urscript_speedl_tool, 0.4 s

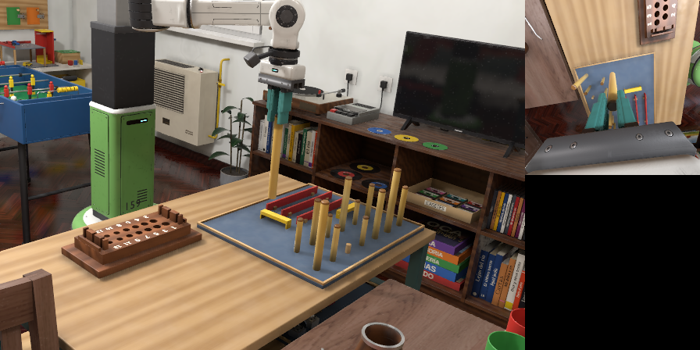R 61 315 1283, 0 100 -1, -75 0 66, 19. Base. Camera 658, 3 33 94, 100 -8 0

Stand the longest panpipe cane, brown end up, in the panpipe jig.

speedl(in_tool([0.136, 0.189, 0.023, 0.00, 0.00, 0.00]), a=5)
rq_move(255)
set_base([0.000, 0.000, 0.000])
